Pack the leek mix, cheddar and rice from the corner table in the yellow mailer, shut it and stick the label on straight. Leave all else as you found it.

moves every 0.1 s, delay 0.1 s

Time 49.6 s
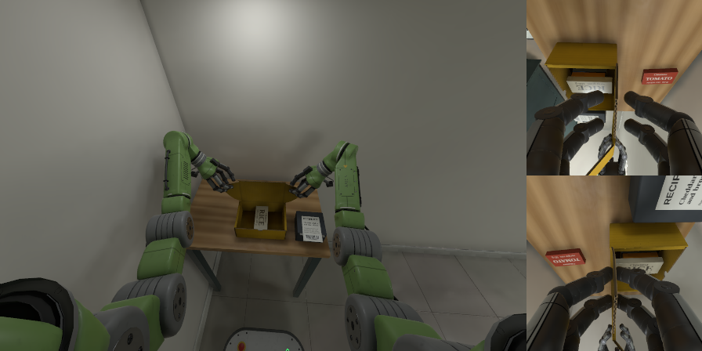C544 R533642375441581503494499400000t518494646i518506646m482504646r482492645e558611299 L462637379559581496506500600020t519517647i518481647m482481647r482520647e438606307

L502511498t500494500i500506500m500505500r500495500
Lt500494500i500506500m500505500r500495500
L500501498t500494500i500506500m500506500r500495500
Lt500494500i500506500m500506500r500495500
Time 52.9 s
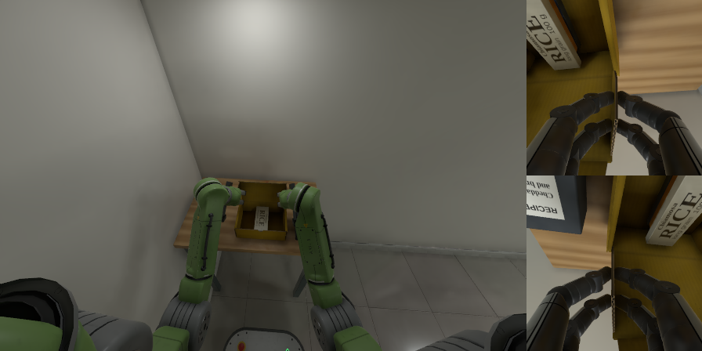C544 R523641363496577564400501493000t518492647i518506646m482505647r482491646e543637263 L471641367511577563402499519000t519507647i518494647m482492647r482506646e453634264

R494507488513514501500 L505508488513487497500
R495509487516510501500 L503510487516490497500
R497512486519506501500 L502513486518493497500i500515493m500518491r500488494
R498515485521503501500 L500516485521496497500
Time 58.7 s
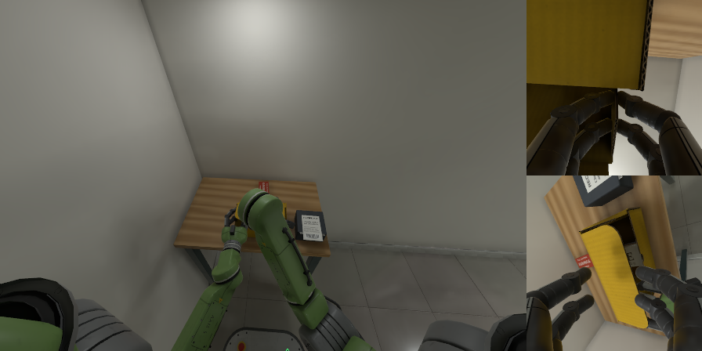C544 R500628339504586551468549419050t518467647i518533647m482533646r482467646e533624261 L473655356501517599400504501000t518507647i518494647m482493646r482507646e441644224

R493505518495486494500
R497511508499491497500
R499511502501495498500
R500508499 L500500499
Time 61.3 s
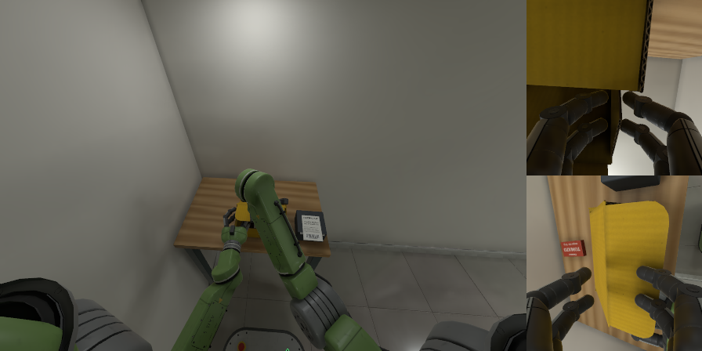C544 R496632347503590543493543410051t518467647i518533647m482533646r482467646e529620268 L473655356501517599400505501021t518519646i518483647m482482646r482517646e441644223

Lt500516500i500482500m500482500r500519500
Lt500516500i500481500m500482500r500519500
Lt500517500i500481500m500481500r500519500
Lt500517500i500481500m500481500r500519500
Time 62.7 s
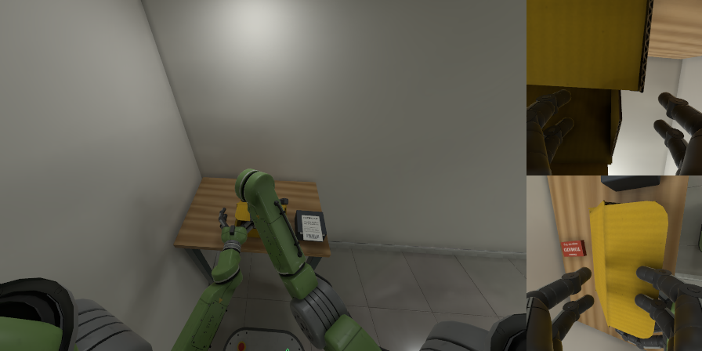C544 R496632347503590543493543410050t518467647i518533647m482533646r482467646e529620268 L473655356501517599400505501099t518558646i518443647m482442647r482558647e441644223

L500499498
L500499497
L501499494
L501498489
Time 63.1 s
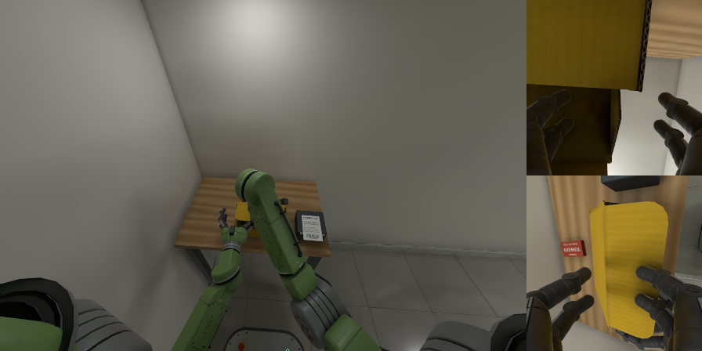C544 R496632347503590543493543410050t518467647i518533647m482533646r482467646e530620268 L473655355501517599400505501099t518558646i518443647m482442647r482558647e441643223

L501496485
L500496482
L499496480
Ri500501500 L499496475
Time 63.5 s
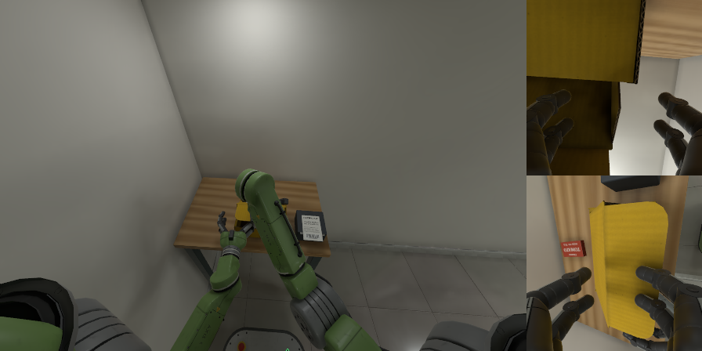C544 R496632347503590543493543410050t518467647i518533647m482533646r482467646e529620268 L473654351501517599400505501099t518558646i518443647m482442647r482558647e437642219

L498495473
L494496479501500500500
L487498490
L478501505500500500500
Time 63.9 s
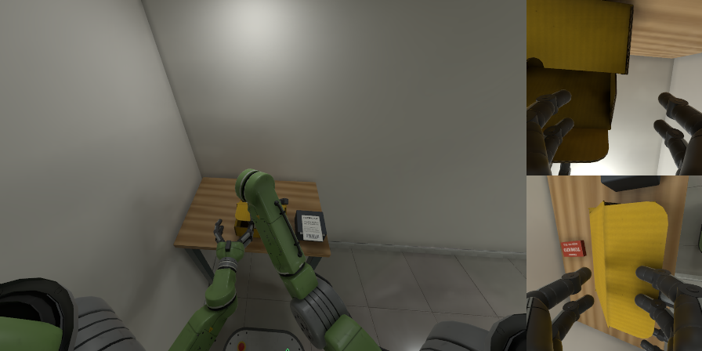C544 R496632347503590543493543410050t518467647i518533647m482533646r482467646e530620268 L472653340502517599400505501099t518558646i518443647m482442647r482558647e430638212

L473503516
L472503525
L474501530
L478499534
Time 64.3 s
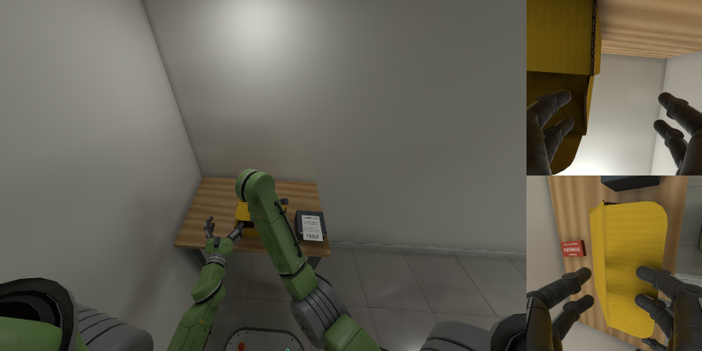C544 R496632347503590543493543410050t518467647i518533647m482533646r482467646e530620268 L460654346502517599400505501099t518558646i518442647m482442647r482558647e442637209

L482498536501500498500
L486498538500498491500
L489498540499497482500
L493497543498496474500i500502500
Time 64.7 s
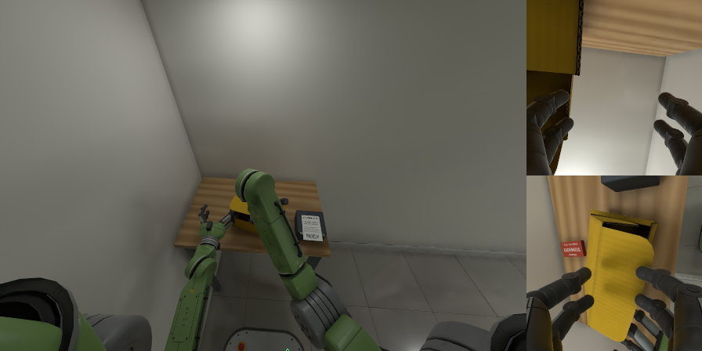C544 R496632347503590543493543410050t518467647i518533647m482533646r482467646e529620268 L453654359502516599400508501101t518558646i518440646m482442647r482558647e450639223

Ri500502500 L496496544496495469500i500503501
Ri500501500 L498496542491496466500
Ri500499500r500501500 L500494540487496465500
Ri500499500 L502495538484496464500i500502500
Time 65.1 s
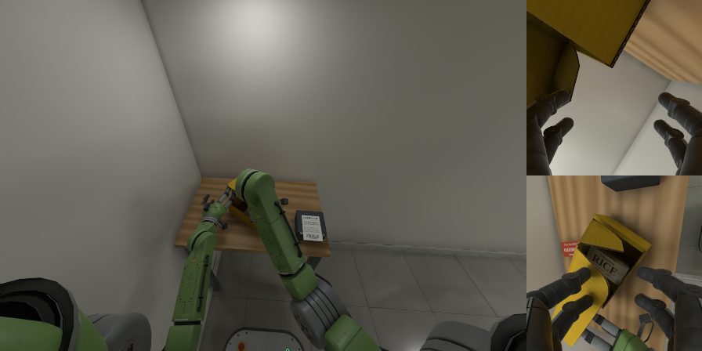C544 R496632347503590543493543410051t518467647i518534647m482533646r482466646e530620268 L450653379503520598412547493100t518558646i518441647m482442647r482558647e451641243

L503495536483494464500i500502500
L505495535481493466500i500501500e496486551
L507496534479492466500e495483553
L508496533478489467500
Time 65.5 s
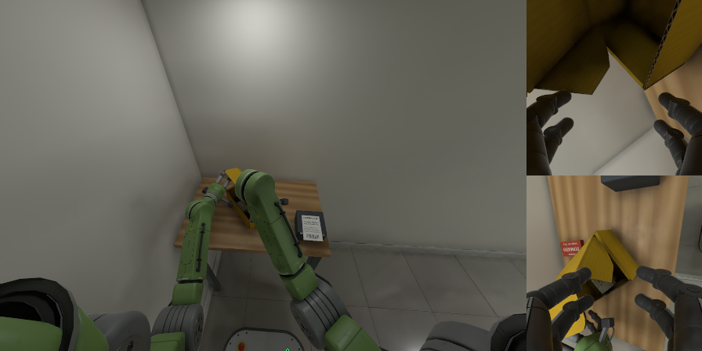C544 R496632347503590543493543410050t518467647i518533647m482533646r482467647e530620268 L451652395512538592450582473099t518558646i518443647m482442647r482558647e449636264

L511497532477488469500i500499500
L515498529476486470500
L519498525475485471500
L523501517475484474500
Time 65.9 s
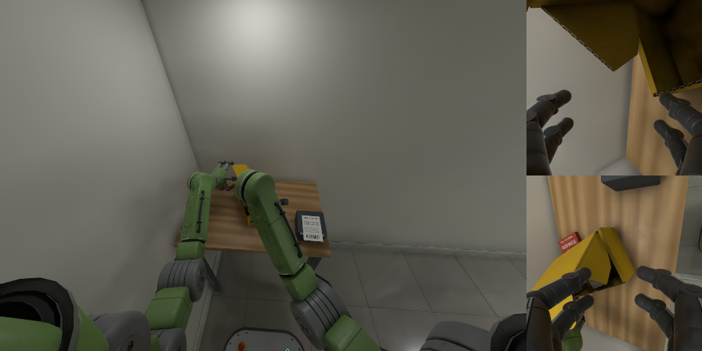C544 R496632347503590543493543410050t518467647i518533647m482533646r482467647e530620267 L456652411522561576505577437100t518559646i518443647m482442647r482558647e448624287

L526505507475483477500
L528509496474481478500
L529509488473480480500
L527510483472479481500
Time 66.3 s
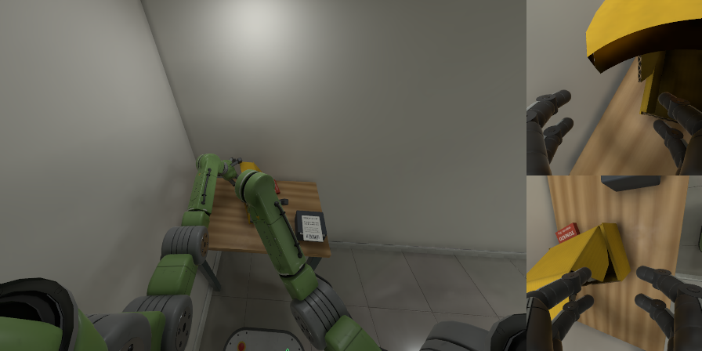C544 R496632347503590543493543410050t518467647i518533647m482533646r482467647e530620267 L467655415531577556547539421100t518558646i518442647m482442647r482557647e450610302

L526510479471478483500r500502500
L525511477471478486500r500503500e508481516
Re500499502 L525511475471478489500r500505499e508492515
L524513472471477491500e509496513
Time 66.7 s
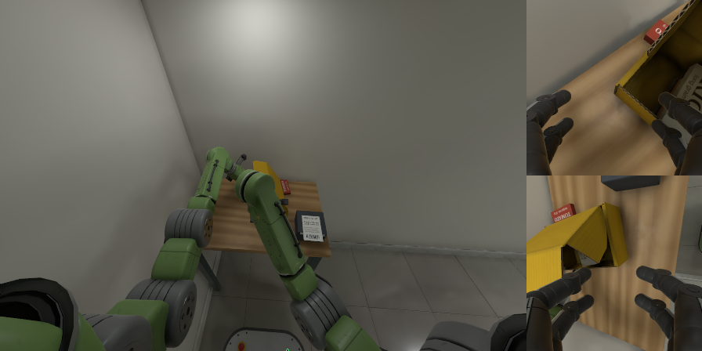C544 R496632347503590543493543410050t518467647i518533647m482533646r482467647e530620267 L479660406537587532576492435100t518558646i518442647m482442647r482555647e453601309

L524514471472478493500r500505499
L523516471474480496500
L520515473478482498500r500499500
L513515479484487499500
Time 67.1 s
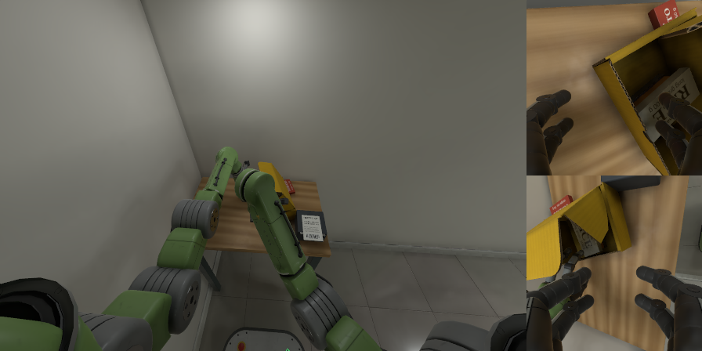C544 R496632347503590543493543410050t518467647i518533647m482533646r482467647e530619267 L489666394540591507589463473100t518558646i518442647m482442647r482560646e457597313

L506513486490492499500
R500499499 L502506493
L500502497499499500500
hold
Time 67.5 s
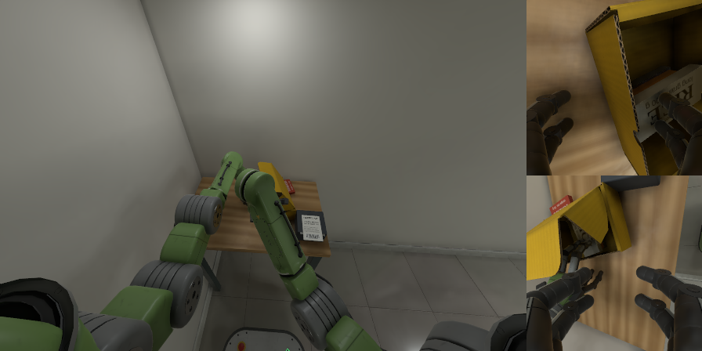C544 R496632347503590543493543410050t518467647i518533647m482533646r482467647e529619267 L492672387541591497591459492100t518558646i518442647m482442647r482558646e458596314

hold
hold
hold
L501498498
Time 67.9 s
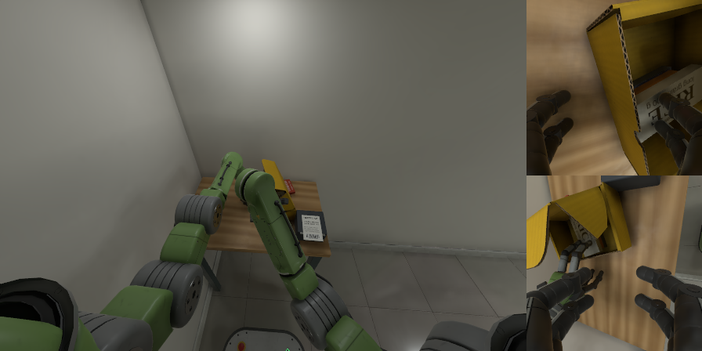C544 R496631347503590543493543410050t518467647i518533647m482533646r482467647e530619267 L492672387541591497591459493100t518558646i518442647m482442647r482558646e458595314

L501498497
hold
hold
hold
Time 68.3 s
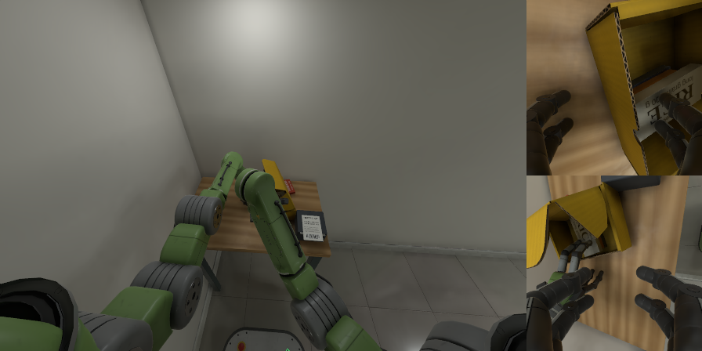C544 R496631347503590543493543410050t518467647i518533647m482533646r482467647e530619267 L493672387541591497591459492100t518558646i518442647m482442647r482558646e458596314

R511493494501501501500t500504500i500496500m500497500r500504500
R523487490502502501500t500505500i500495500m500496500r500505500
R534488487505503501500t500505500i500495500m500496500r500505500
R543492486509504501500
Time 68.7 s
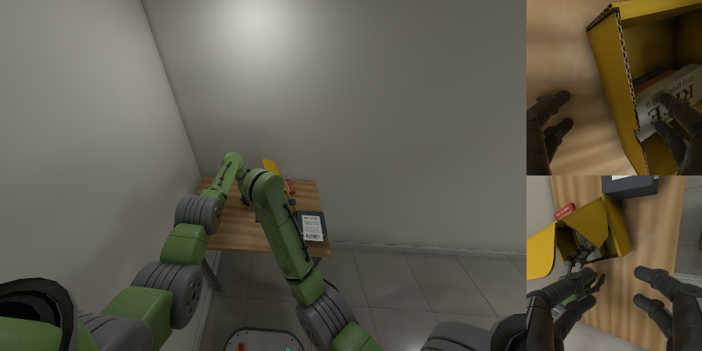C544 R503628344503589546491546411043t518471647i518530647m482530646r482470647e532619265 L493672387541591497591459492100t518558646i518442647m482442647r482558646e459596314

R548498487511505502500t500506498i500491498m500492498r500508498
R549505488512506503500t500502500i500498500m500499500r500502500
R549511490513507503500t500499500i500501500m500500501
R548514490513507503500t500498501i500503501
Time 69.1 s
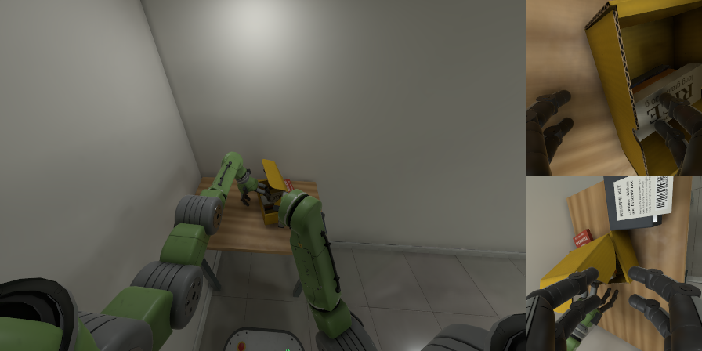C544 R523628340503580560482559422034t518475646i518524646m482526646r482475646e542629252 L492672387541591497591459492100t518558646i518442647m482442647r482558646e458596314

R548514490512506503500r500498500
R549514490510506503500r500499500e511509451
R548512490508505503500 L500500498
R545510490505504503500 L500501498
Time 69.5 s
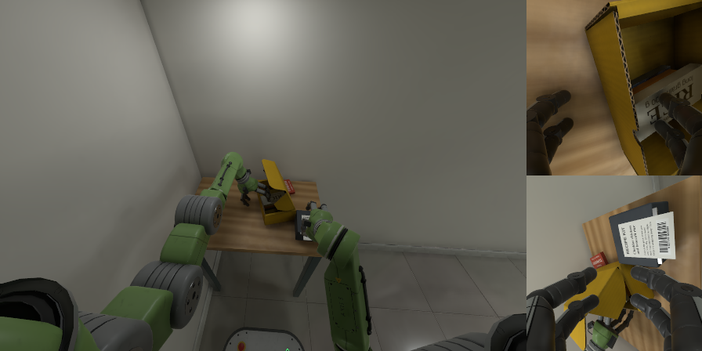C544 R544635336505569572472570434038t518473647i518527647m482527647r482473646e550638233 L492672387541591497591459492100t518558646i518442647m482442647r482558646e458596314

R537508492503502501500
R527506495
R515503497
hold
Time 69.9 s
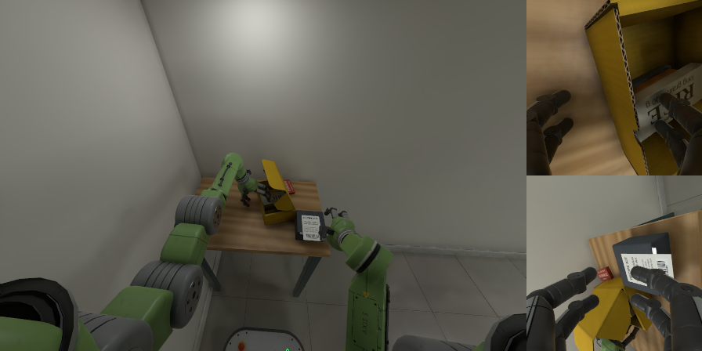C544 R559638334505567574470572438038t518473647i518527647m482527647r482473646e547639224 L493673387541591497591459492100t518558646i518442647m482442647r482558646e458596315

Lr500499501
hold
hold
L500500499t500499501
L500501499e500503502
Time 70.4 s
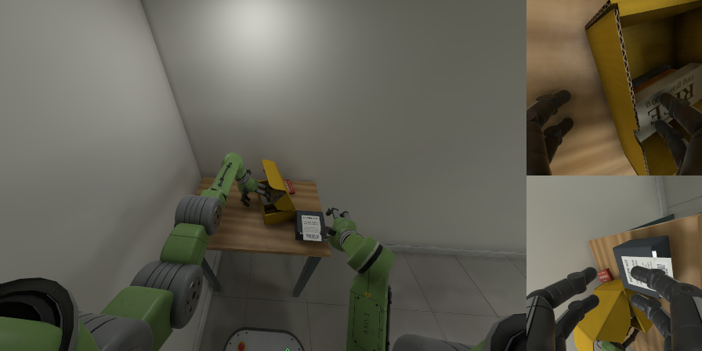C544 R559638334505567574470572438038t518473647i518527647m482527647r482473646e547639223 L493673387541591497591459492100t518558646i518442647m482442647r482559647e458596314

Re500501502 L501501500500501500500e501505503
Re500499501 L502500500500503500500t500499500e502505504
Re500498500 L503500501500504501500r500498500e503502506
L504501501500504501500
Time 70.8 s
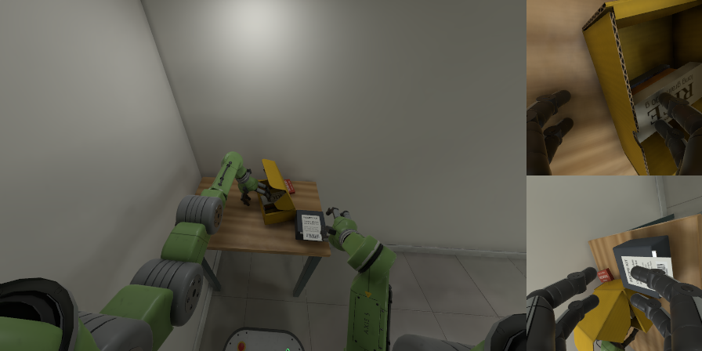C544 R559637334505567574470572438038t518473647i518527647m482527647r482473646e547638224 L493672388542591496590458491099t518558647i518442647m482442647r482559647e458597315

L504501501500503501500
L504500501500503501500
hold
hold
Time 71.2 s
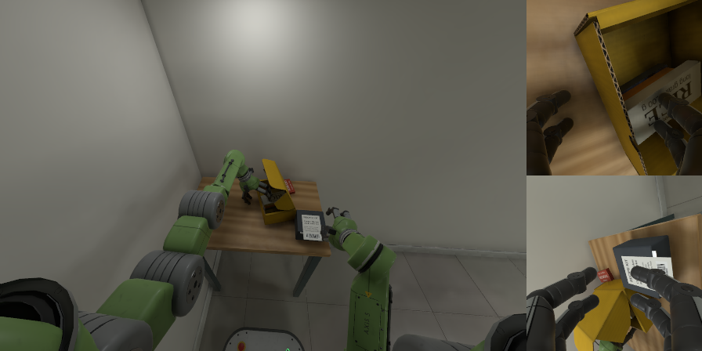C544 R559637334505567574470572438038t518473647i518527647m482527647r482473646e547638223 L494672389541591494590459485099t518557647i518442647m482442647r482557647e459595318

hold
L501502498t500501500
L501504499
Lr500500501
L501503499500501501500r500500501
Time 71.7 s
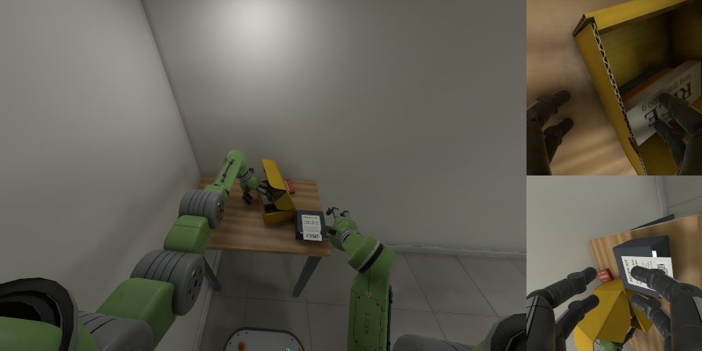C544 R559637334505567574470572438038t518473647i518527647m482527647r482473646e547638224 L495672389541591494590458485100t518558647i518442647m482442647r482558646e460595319

L503503499
L504503500500502501500r500499500
L504502500500502501500r500498500
L504502500500502501500
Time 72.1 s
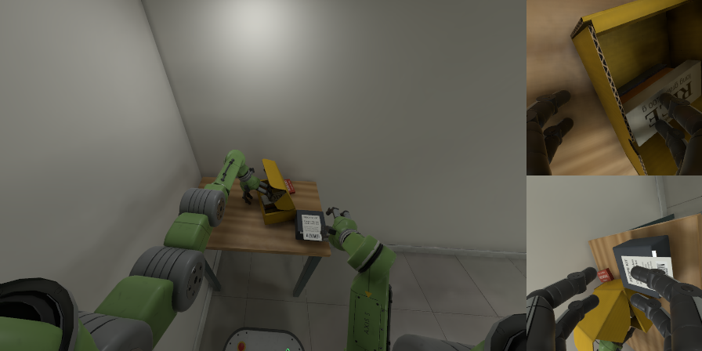C544 R559637334505567574470572438038t518473647i518527647m482527647r482473646e547638224 L495672389542591493589458483100t518558647i518442647m482442647r482559647e460594320

L504502500
L504502500500501502500
hold
Lt501499500
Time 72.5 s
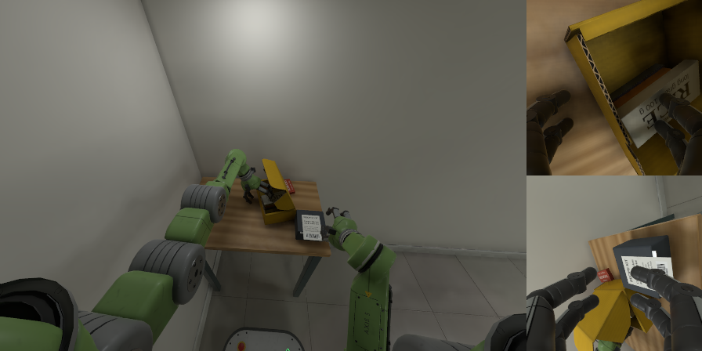C544 R559637334505567574470572438038t518473647i518527647m482527647r482473646e547638224 L496672390542591492589458481100t518559647i518442647m482442647r482558646e461593322

hold
Lr500499501
L501502498t500499500
L501498498
L500492498
L497486498501500501500
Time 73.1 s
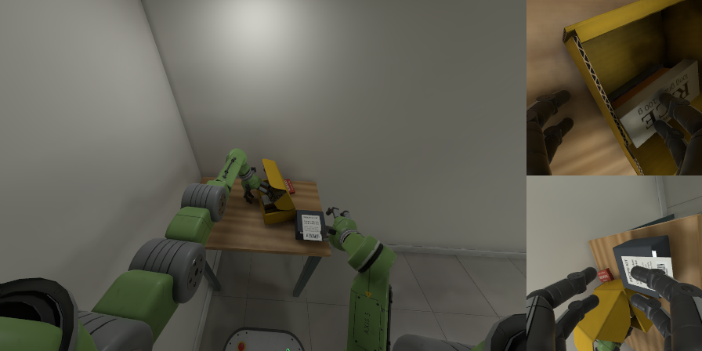C544 R559637334505567574470572438038t518473647i518527647m482527647r482473646e547638223 L496672390541591491589458481099t519558646i518442647m482442647r482558647e461593322

L493482497
L491481496r500501500
L490481496
L493488497
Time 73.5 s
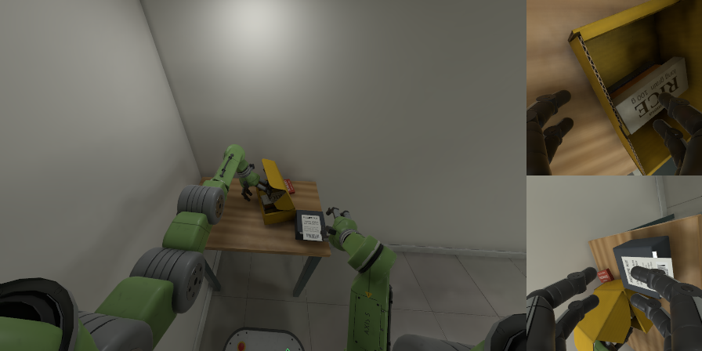C544 R559637334505567574470572438038t518473647i518527647m482527647r482473646e546638223 L494665389540591492589459481099t519558646i518442647m482442647r482557647e459591319

hold
hold
hold
L492492496t500497501i500502500m500502500r500499500e496504497
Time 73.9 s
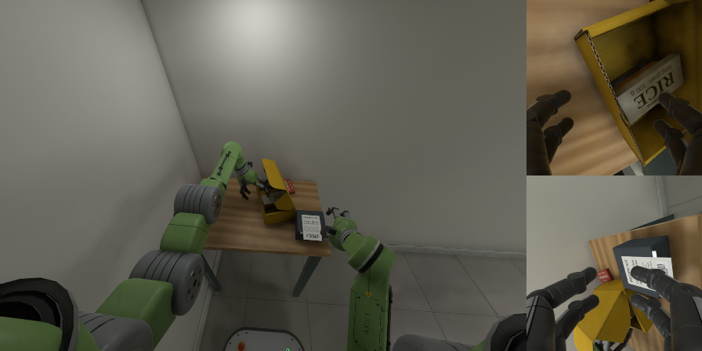C544 R559637334505567574470572438038t518473647i518527647m482527647r482473646e547638223 L492663389540591492589459481099t519557646i518442647m482442647r482558647e459589318

L483485493501502500500t500492501i500508500m500508500r500493500e491508492
L478483491504510499500t500489500i500511500m500511500r500490500e489511491
L477482490508519498500i500511500m500511500r500490500
L478483490511526499500t500495500i500512500m500512500r500489500
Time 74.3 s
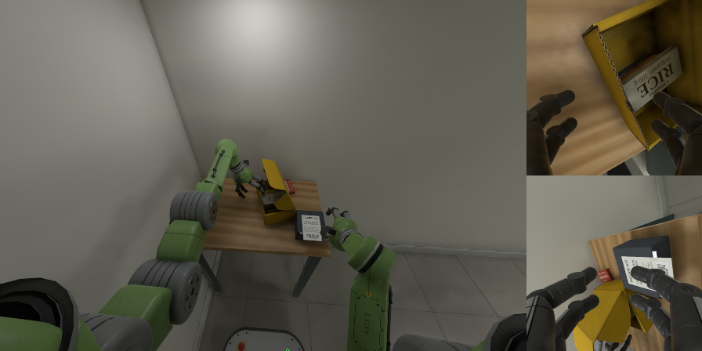C544 R559637334505567574470572438038t518473647i518527647m482527647r482473646e546638223 L486658387540591492588459474085t519550647i518449647m482449647r482552647e455593315

L480483490513530500500t500496500i500512500m500512500r500489500
L484486489515533501500t500495500i500512500m500512500r500489500
L485488488515534502500t500494500i500512500m500512500r500488500
L488491486514533502500t500493500i500512500m500512500r500488500
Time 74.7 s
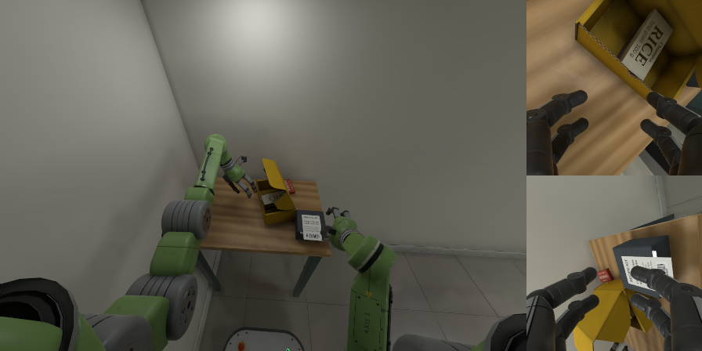C544 R559637334505567574470572437038t518473647i518527647m482527647r482473646e547637223 L478651383537593494567469432064t519543647i518463647m482462647r482539647e452595309

L491495484514533503500t500489500i500505500m500505500r500489500
L496500483514533503500t500488500i500505500m500506500r500494500
Re500499501 L502504483513533503500t500495499m500502499r500498499e504521485
L507508485512534504500t500497499i500509498m500509498r500492498
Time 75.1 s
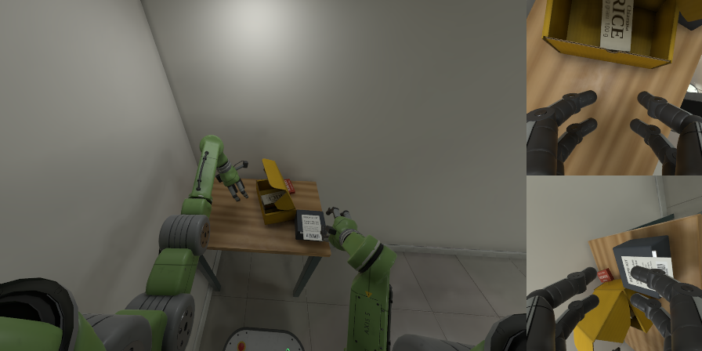C544 R559637334505567574470572438038t518473647i518527647m482527647r482473646e547638223 L473648378532595498532487406045t519534647i518472647m482472647r482528647e452601302

L510510486512535505500t500497500i500501500m500501500r500498500
L513509488512536505500t500498500i500503499m500502500r500497499
L515509490511536505500t500493499i500507498m500508498r500492498
L518508492510536504500t499500500i500499500m500499500r500501500
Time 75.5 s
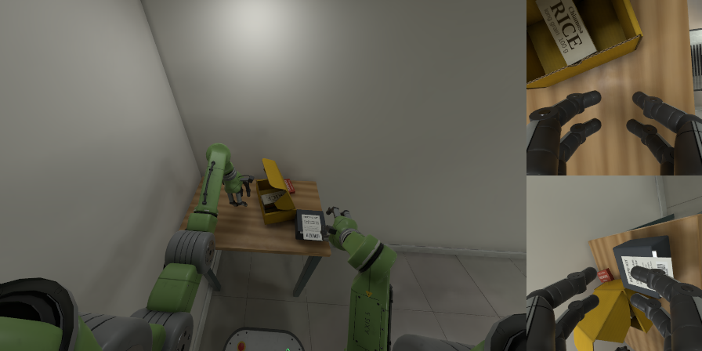C544 R559636334505567574470572438038t518473647i518527647m482527647r482473646e547637223 L477651372526597501480506402034t519528646i518477646m482477646r482523646e455610296

L520508493510536503500t500499500i500496501m500497501r500504501
L520506494509536503500
L521506495508535502500
L522505498507532501500
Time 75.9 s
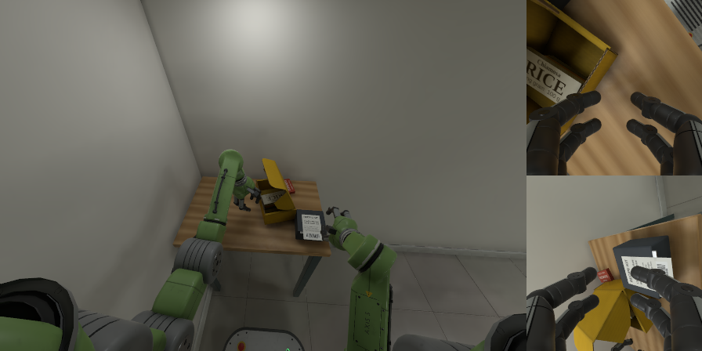C544 R559636334505567574470572438038t518473647i518527647m482527647r482473646e547637223 L486656369521598504427518434033t518526646i518476646m482476646r482524646e459615293

L522505500506529501500
L519504501505523501500
L515502501504515500500
L508501500502507500500
